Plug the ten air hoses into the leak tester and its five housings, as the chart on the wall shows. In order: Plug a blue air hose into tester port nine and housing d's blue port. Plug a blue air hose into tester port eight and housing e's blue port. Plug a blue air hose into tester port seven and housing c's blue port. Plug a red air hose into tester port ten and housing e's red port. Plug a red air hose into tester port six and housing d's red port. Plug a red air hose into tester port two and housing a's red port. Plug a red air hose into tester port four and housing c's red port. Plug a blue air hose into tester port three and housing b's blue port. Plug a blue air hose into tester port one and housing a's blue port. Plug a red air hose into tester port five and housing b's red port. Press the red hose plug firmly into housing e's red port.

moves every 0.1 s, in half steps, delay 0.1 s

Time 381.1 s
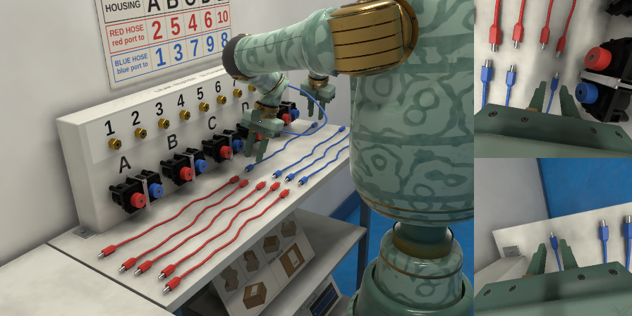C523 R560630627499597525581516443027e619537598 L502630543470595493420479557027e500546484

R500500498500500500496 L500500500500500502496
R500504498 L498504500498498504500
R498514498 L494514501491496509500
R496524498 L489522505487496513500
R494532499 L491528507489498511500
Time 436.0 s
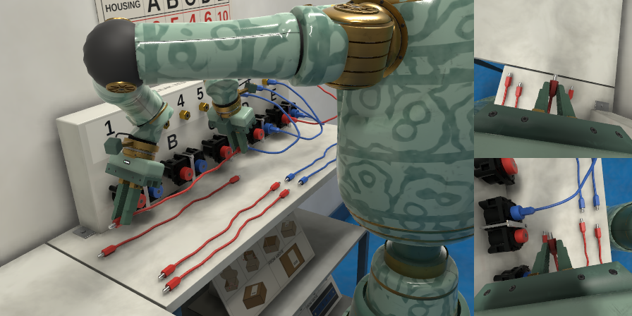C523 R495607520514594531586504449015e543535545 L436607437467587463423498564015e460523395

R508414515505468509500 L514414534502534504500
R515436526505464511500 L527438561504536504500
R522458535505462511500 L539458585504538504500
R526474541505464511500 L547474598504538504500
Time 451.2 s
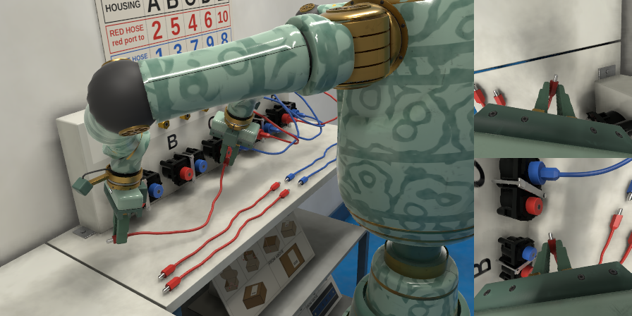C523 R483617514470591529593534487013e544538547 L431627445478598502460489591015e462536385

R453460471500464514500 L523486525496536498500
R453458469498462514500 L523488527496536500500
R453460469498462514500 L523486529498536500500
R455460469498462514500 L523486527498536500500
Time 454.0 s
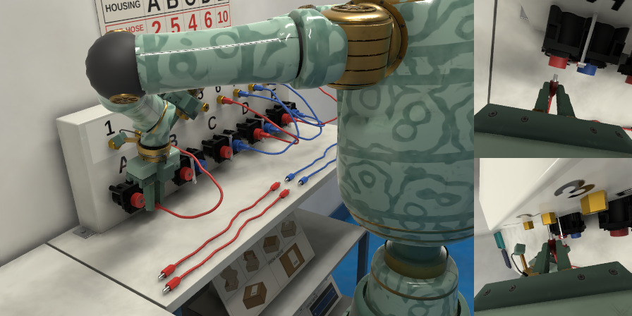C523 R447590489443572462544567560013e542539543 L445622466485598512560500580015e460530397

R497500510498498498500 L494500503
R497498510 L494498503
R495498509 L494498503
R491498509 L491498505
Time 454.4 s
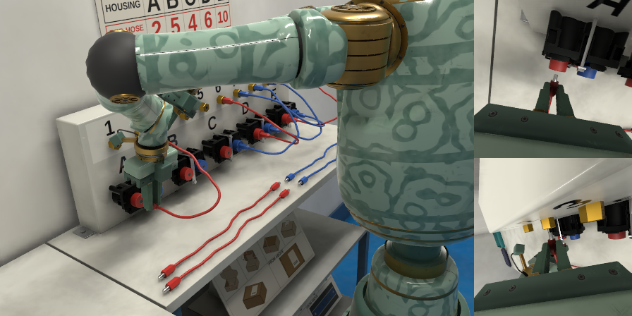C523 R446590491444573460545567559013e542540543 L444622466485598512560500580013e459530398

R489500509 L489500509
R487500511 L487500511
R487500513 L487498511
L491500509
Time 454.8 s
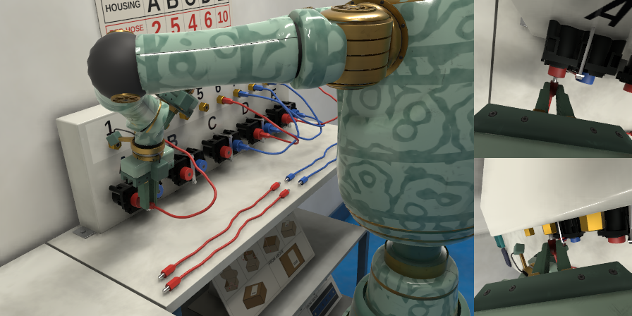C523 R444589492444573460544567560013e541541541 L442621468485598512559500580013e459531400

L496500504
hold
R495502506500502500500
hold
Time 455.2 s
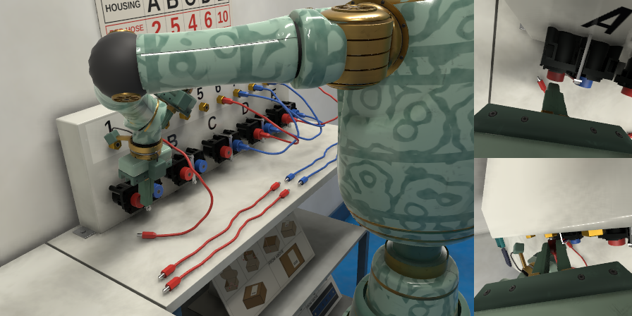C523 R443589493444573460544567559013e541541540 L441621469485598512560500580000e459531401

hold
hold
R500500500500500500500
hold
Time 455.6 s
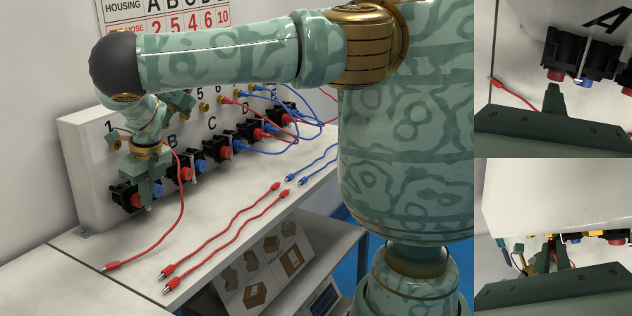C523 R443589493444573459545567559013e541541540 L441621468485598512560500580000e459531401

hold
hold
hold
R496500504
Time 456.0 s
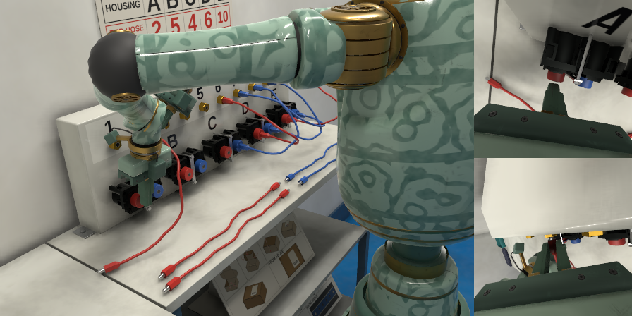C523 R443589493445573459545567559013e541541541 L441621469485598512560500580000e459531401

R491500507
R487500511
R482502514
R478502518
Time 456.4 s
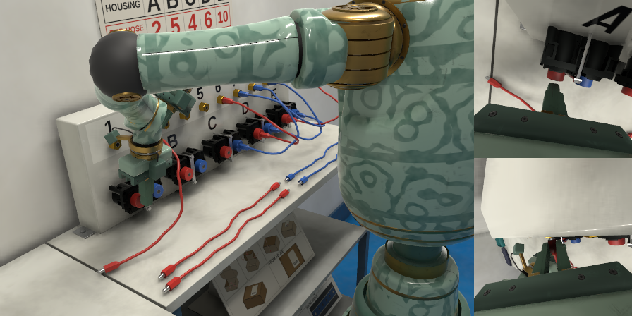C523 R443589493446573458545567559013e540541539 L441621468485598512560500580000e459531401

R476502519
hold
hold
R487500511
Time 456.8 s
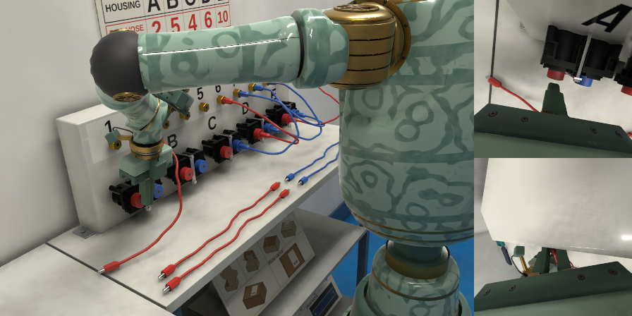C523 R442589494446573458545567559013e539541538 L441621468485598512560500580000e459531401

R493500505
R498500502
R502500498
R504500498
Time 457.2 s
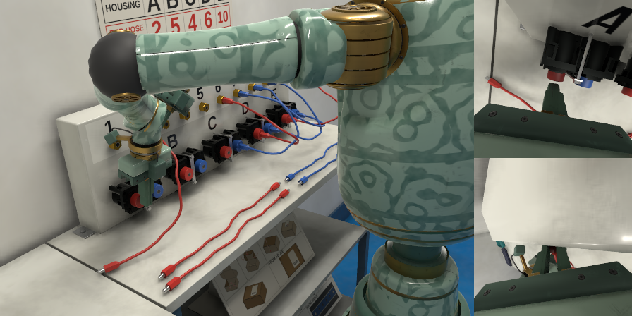C523 R442589494445573459545567559013e540541540 L441621469485598512560500580000e459531401

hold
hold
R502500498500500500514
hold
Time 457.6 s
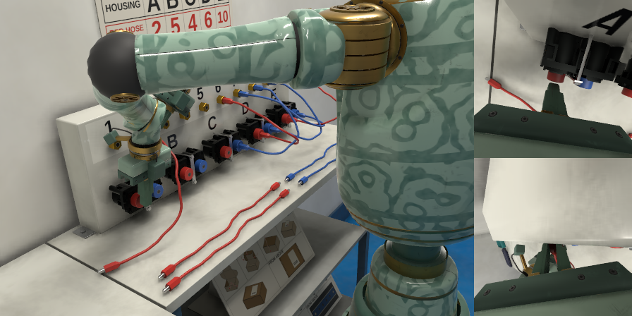C523 R442589494444572459544567559016e540541540 L440622469485598512560500580000e459531401

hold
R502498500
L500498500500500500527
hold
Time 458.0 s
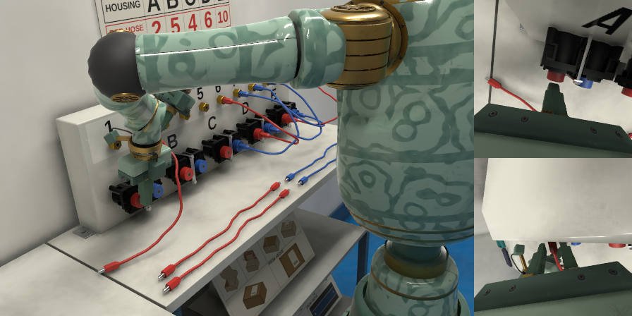C523 R442589493444572459544567559027e540541540 L441622469485598512560500580000e459531401

L502496500
L504488498
L504478496500498500500
L503468492502492502500
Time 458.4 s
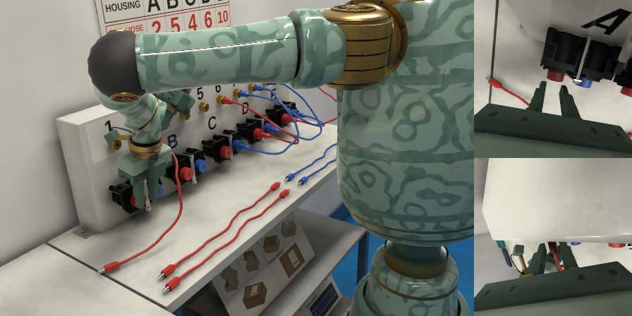C523 R442589493444572459544567559027e540541540 L441620468485598512559500580027e459529400

L503464490502486504500
L500474484503478506500
L494488477503472506500
L487504470505466509500
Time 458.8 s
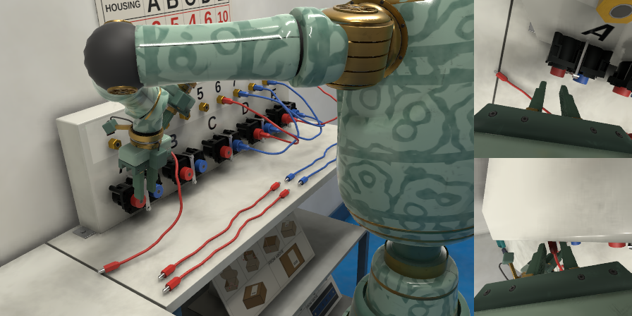C523 R442589493444572459544567559027e540541540 L441614466480597511549500587027e460527395

L484512466505464509500
L484516464503462510500
L484518464503462510500
L484518464501462510500
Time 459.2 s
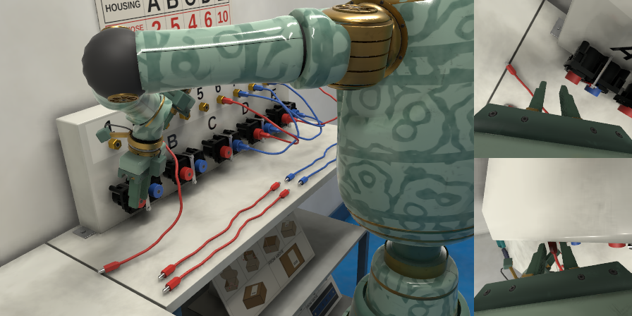C523 R442589493444572459544567559027e540541540 L437617459471595508524500597027e461529391

L484518464501464510500
L484518462501464512500
L484518462501464512500
L486518462499462510500
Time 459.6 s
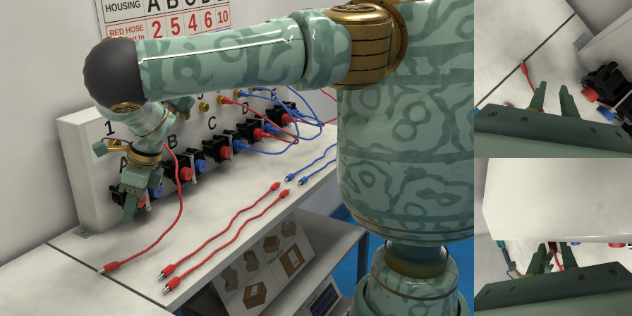C523 R442589493444572459544567559027e540541540 L434621451463593499498500600027e461532390

L484518462497464510500
L486518462497464510500
L486518460497464512500
L486518460497466510500
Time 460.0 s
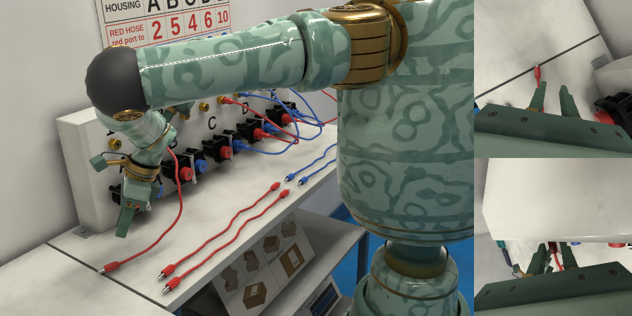C523 R442589493444572459544567559027e540541540 L431625443458590487471500596027e461535391

L484518460497470508500
L486518462497476506500
L489514469498484504500
L494508481
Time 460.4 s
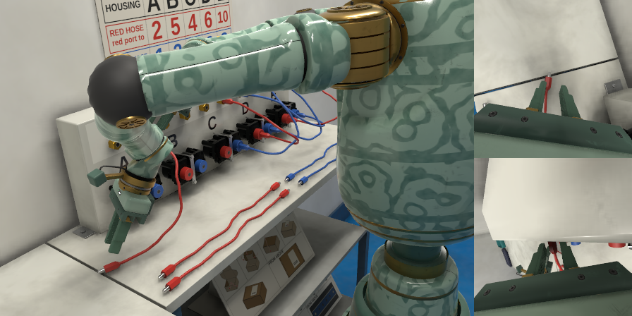C523 R442589493444572459544567559027e540541540 L428629435457587477453500588027e461537391

L497504490498498502500
hold
L502500500500500500500
hold
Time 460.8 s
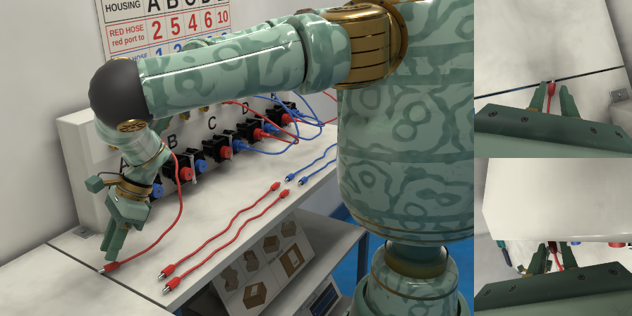C523 R442589493444572459544567559027e540541540 L427630433456587475451500587027e461538390

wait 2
L500500500
L500504500
L502516500
L504528502
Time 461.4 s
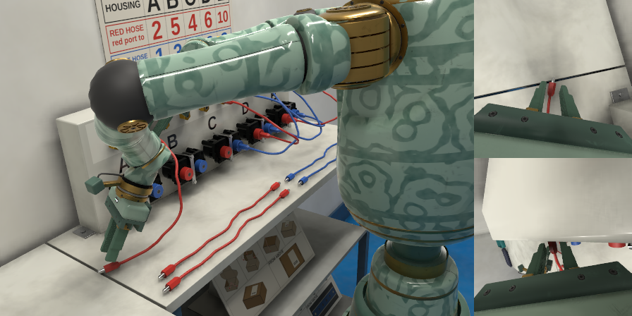C523 R442589493444572459544567559027e540541540 L427631433456587475451500587027e461539391

L504534502
L502532500
L502522500
L500510500
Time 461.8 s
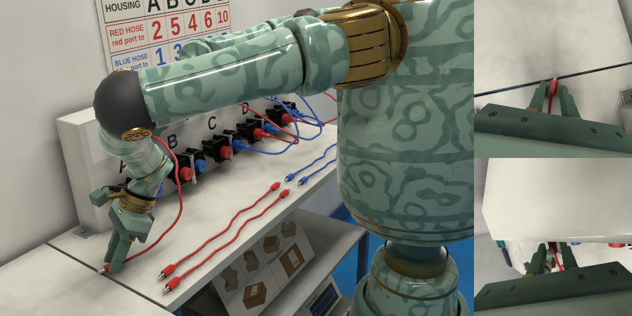C523 R442589493444572460544567559027e540541540 L427638434456587475451500587027e461543393

hold
hold
L500500500500500500473
hold
hold
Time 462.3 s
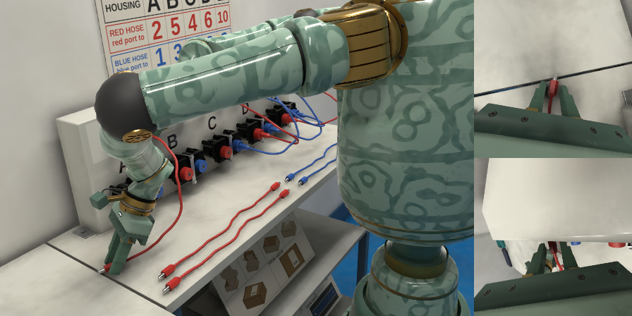C523 R442589493444572459544567559027e540541540 L427638434457587475451500587015e461543394

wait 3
L500498500
L500494500
L502484500
L502470498
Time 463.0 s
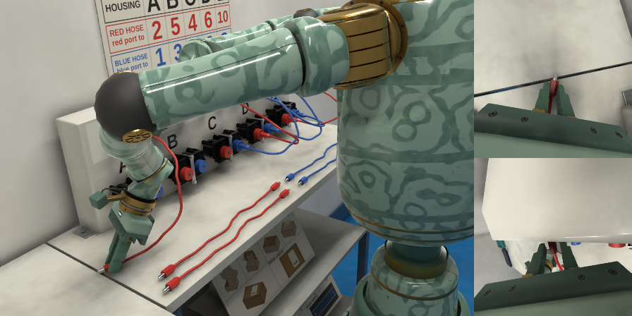C523 R442589493444572459544567559027e540541540 L427638434456587475451500587014e461542393

L500448498500502500500
L500428500502504502500
L500412504504510502500
L501404506506516505500
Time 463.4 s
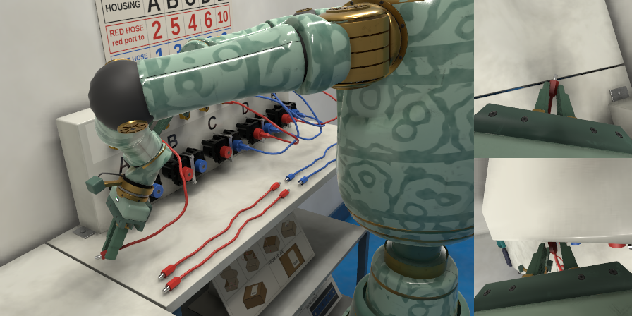C523 R442589493444572459544567559027e540541540 L427626434455587478453499588014e462534387

L507404513509524507500
L513408524511532507500
L522414535513536508500
L529420544515536506500
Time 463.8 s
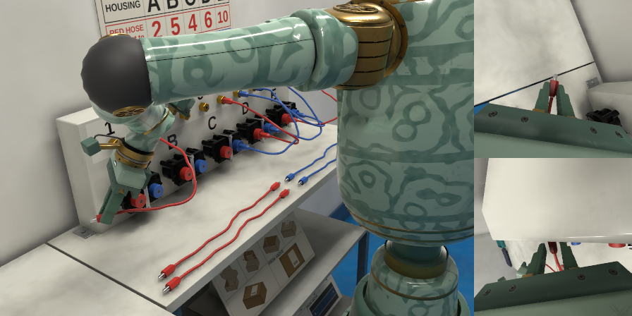C523 R442589493444572459544567559027e540541540 L429608437449586491468492594014e465528378

L535422550517536506500
L537422550518536504500e518480468
L537432548518538504500
L535448546518538502500
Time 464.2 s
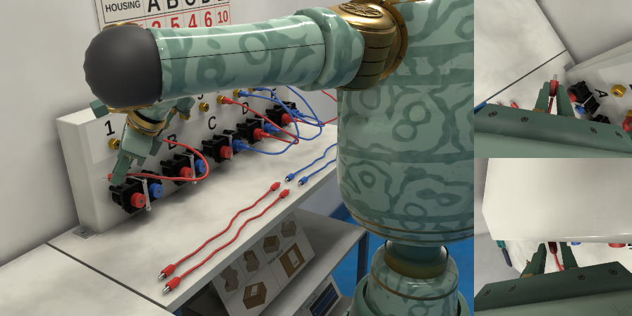C523 R442589493444572459544567559027e540541540 L436590448447583517498478598014e470524368

L528482537518538500500
L519520526516538498500
L512556517516536498500
L509580511519536496500
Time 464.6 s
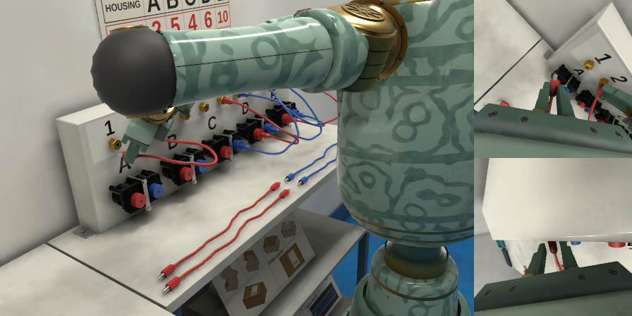C523 R442589493444572459544567559027e540541540 L441588454453580538521468592014e473526363

L511592511519538494500
L516592516517536494500
L519588526515532496500e485532523
L521584532513526495500e480538534
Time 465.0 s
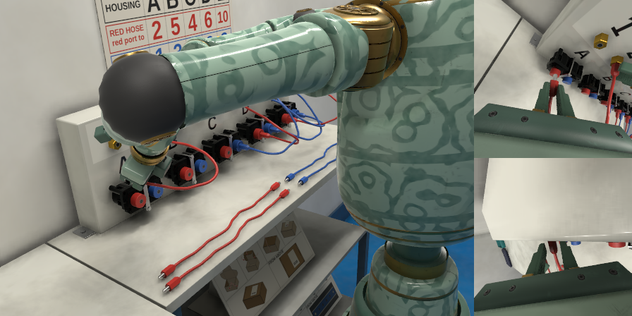C523 R442589493444572460544567559027e540541540 L443605458469575558542456579014e474532362

L516570534509518495500e480536536
L511552529504510496500e482530536
L504532519
L501516508
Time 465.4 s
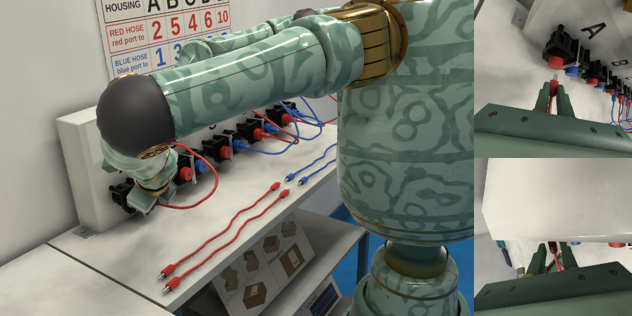C523 R442589493444572459544567559027e540541540 L446620465480572567552450569014e469540370

L502506502
hold
hold
hold
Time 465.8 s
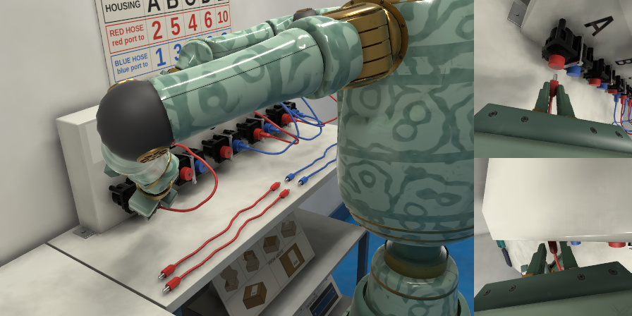C523 R442589493444572459544567559027e540541540 L446621466480572567552450570014e469541371

hold
L496500502
L492502503500502500500
L489502505
L489500507498500498500
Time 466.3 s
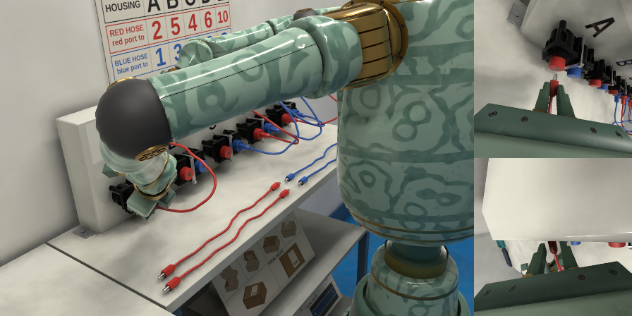C523 R442589493444572459544567559027e540541540 L445622466481572567552450569014e468540372

L489500509
L487498509
L485498510
L487498511
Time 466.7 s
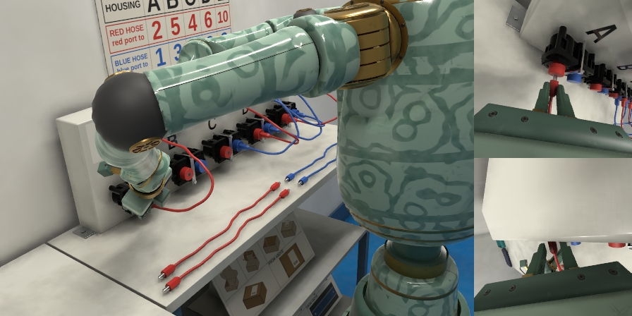C523 R442589493444572460544567559027e540541540 L442622468481573566552450570014e466539376

L487498509
hold
hold
L493500505502500502500
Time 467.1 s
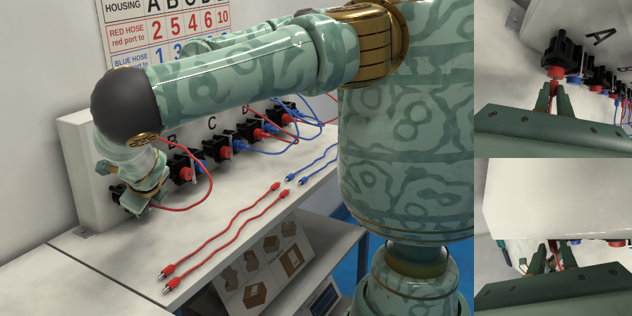C523 R442589493444572460544567559027e540541540 L441622469482573566551450570014e466538377

hold
hold
L489498509
L483498512
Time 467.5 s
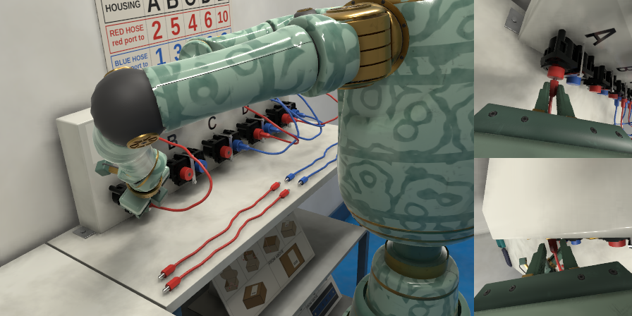C523 R442589493444572460544567559027e540541540 L441622469482573566552450569014e466538377

L478500516
L476500517
L482498514
hold
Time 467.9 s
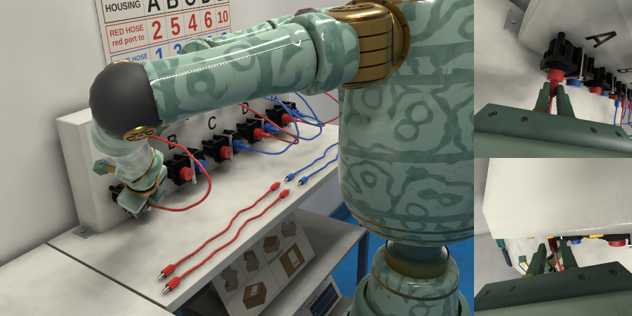C523 R443589493444572460544567559027e540541540 L440622470482573566552450569014e465537379

L487498509
L494498503
L500498500
L504498498
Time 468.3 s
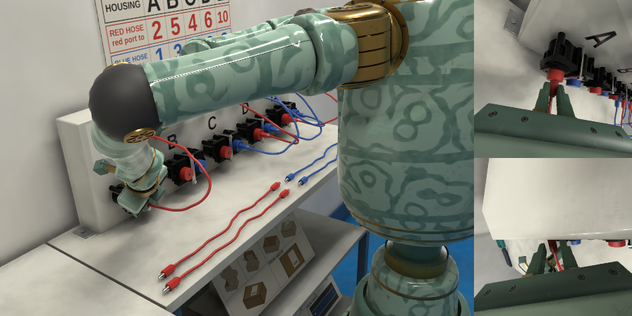C523 R442589493444572460544567559027e540541540 L440622470482573566552450569014e465538378

L504498498
hold
hold
L504498498500500500513
hold
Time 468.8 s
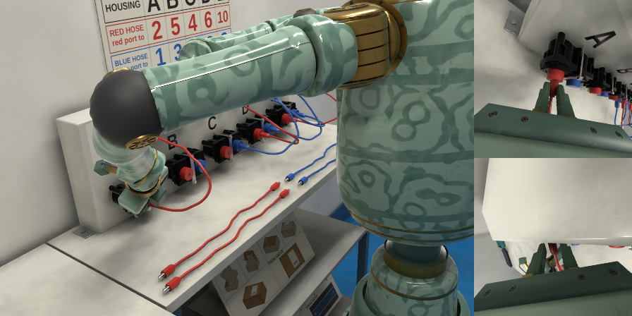C523 R442589494444572459544567559027e540541540 L440622470481572566552450569014e466539377

hold
hold
hold
R502498500
R506494503 L502496496
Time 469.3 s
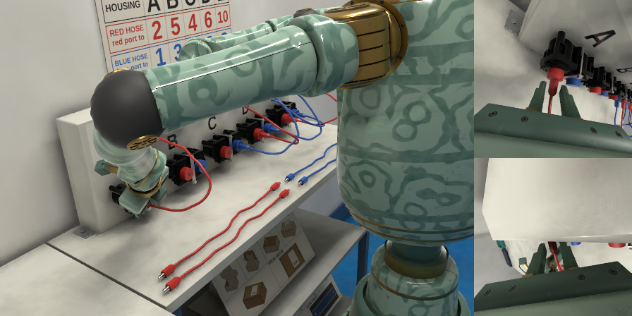C523 R442589493444572459544567559027e540541540 L441622469481572566552450569027e466539377

R511486507 L503490490
R519474514500504498500 L504480482500498500500
R528460523502508498500 L505470476498496500500
R537444528506514497500 L502458468496492500500e518482462
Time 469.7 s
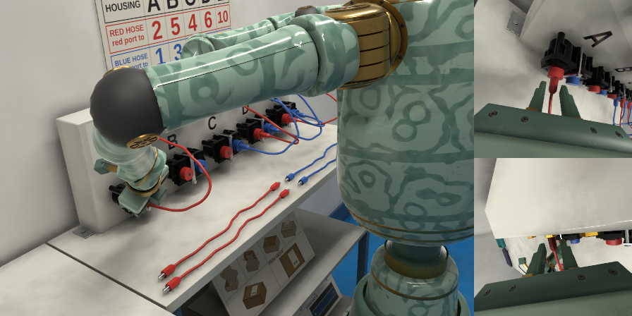C523 R445586496444573461546567558027e543537546 L441619467480572566551450570027e467536373

R543430533511522495500 L494446463492484501500e523482456
R547426529513530495500 L488438462490478501500e525484457
R552432524513534493500 L482430464488472499500e520478468
R565454515513536491500 L481424470486468498500e515478477
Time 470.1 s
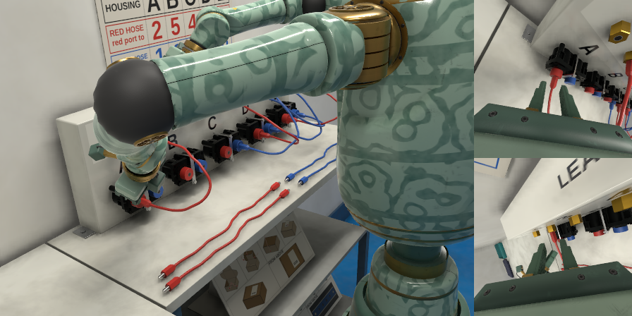C523 R454572502440577477558561554027e549520553 L440608459472576559542454579027e472532364

R584480507515536490500 L486422480486468496500e507480489
R600502503515538488500 L491420487486468496500e500478500
R613516501513538487500 L497422490486466496500e493472509
R619522501511538487500 L504438486487466494500
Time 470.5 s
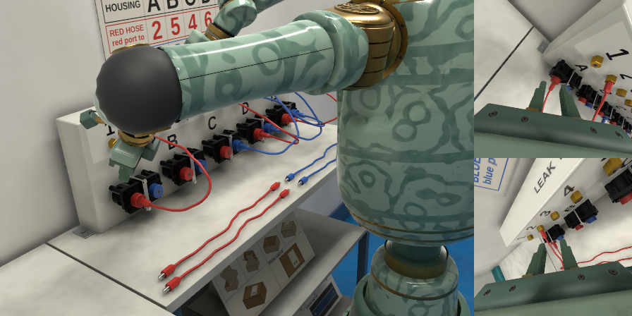C523 R472569504443582500574552542027e553507554 L437592455462582544521462590027e473528363

R623524502512538485500 L510466481487466494500
R621524499512536485500 L521500472487468492500
R621524499512536483500 L530532463489466493500
R619526497512538483500 L537554456489466491500
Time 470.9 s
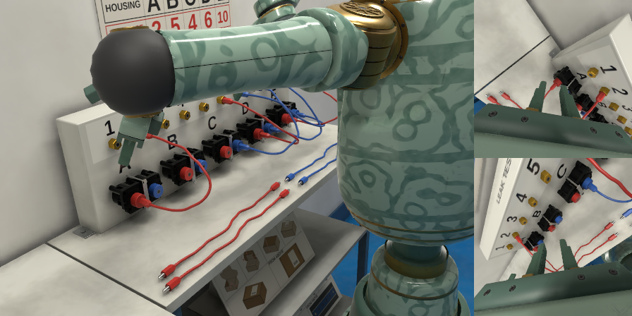C523 R497574504453586521587542525027e555499551 L440587450458587527497470595027e472526365

R615532499510538483500 L539562454489466491500
R601546499508536483500 L542566452489466489500
R578564501508536481500 L544566453491466489500
R552586500508536481500 L544566453491466489500
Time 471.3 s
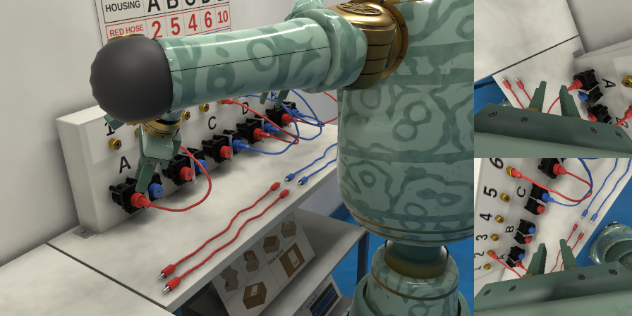C523 R519582505470588536595531503027e549500545 L449600440460591510472478593027e471529366

R528602501506536481500e449582472 L541564454491468487500
R516612502504534482500 L541564454493468487500e495512511
R512618501504534482500 L543566455493466487500e495514508
R510614503502534482500 L543564459496464485500
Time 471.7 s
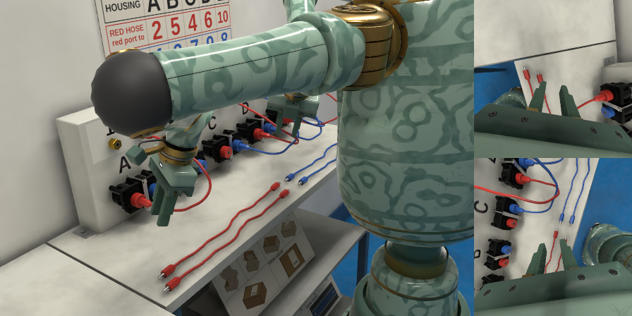C523 R524603505493589545596519479027e540519539 L457614431467594496448486585027e470532368

R506610505500534482500 L536564464496464485500
R492594513500532484500 L521556478496466485500
R475572523500532486500 L500548498498468486500
R464548532497528488500 L485534512499472488500
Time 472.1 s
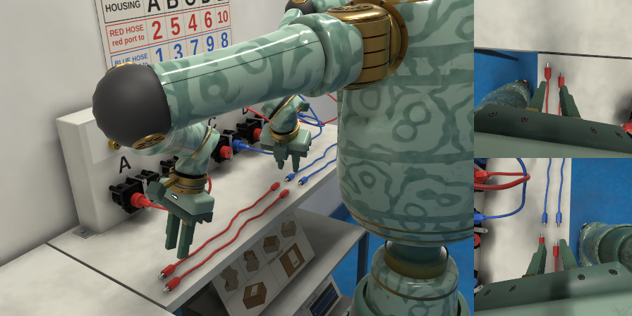C523 R524625507516588546590507456027e538536536 L463627424479597486428495569027e468537371

R460524532497522490500 L476518519499476490500
R467508526499514492500 L478506518501484494500
R480502514498508496500 L487502513500492496500
R493500505 L494500503
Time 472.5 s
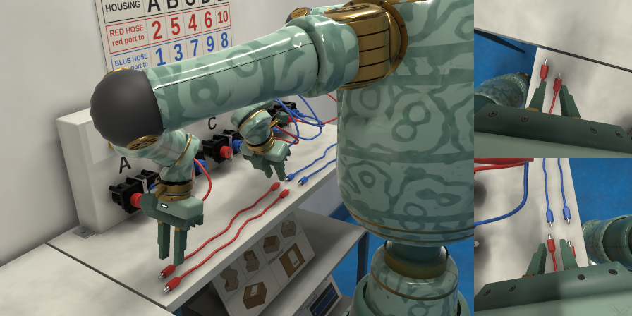C523 R517630512528586542583500444027e538540535 L459631428487598483418500558027e466538376

hold
hold
hold
hold
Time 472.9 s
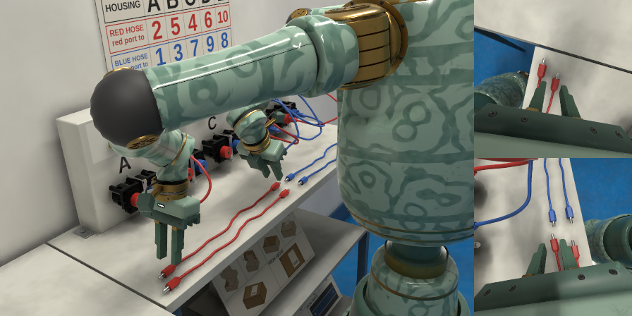C523 R516630513529587541582499443027e538540535 L458631428488598483418500557027e466538376

hold
R502502500 L500500502
R502506500 L500504502
R502516502 L498516504
R504528502 L496528504
R504534502502500502500 L496534504
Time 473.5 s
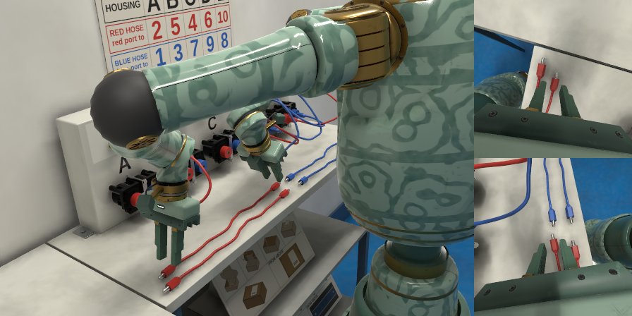C523 R516632513529587541582499443027e538542535 L458633429488598483418500557027e465540378

R502532500 L496532504
R500520500 L498520502
R502510500 L500510500
R502504500500500500500
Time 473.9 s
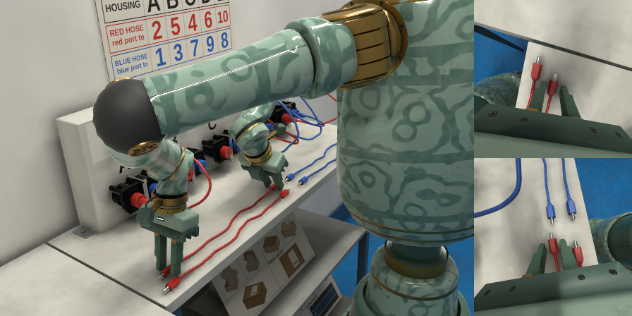C523 R517638513528587541582500443027e538546534 L457639429488598482418500557027e465542380

hold
hold
R502502500500500500473 L502500500502500500473
hold
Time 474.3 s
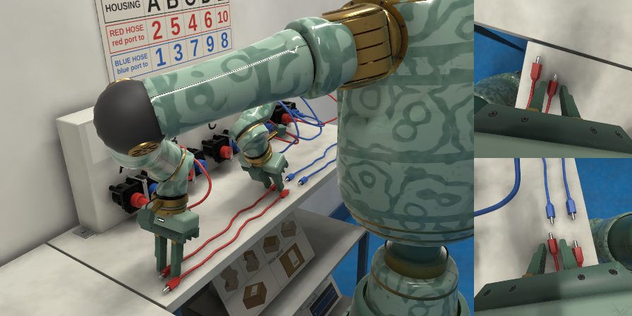C523 R517638513529586541582500443017e538546534 L457639429488598483418500557023e465542380

hold
L498500502
hold
hold
